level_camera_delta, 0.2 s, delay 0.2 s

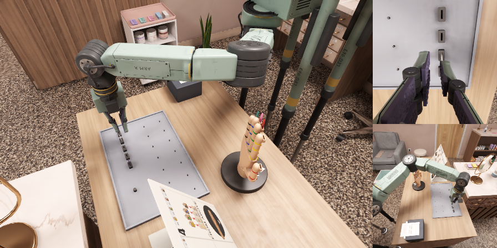R -230 561 512, 1 100 1, -92 1 -39, 13. Base. Camera 658, -3 74 67, 100 3 0

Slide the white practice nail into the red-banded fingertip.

R487512503500498501500 B500500500
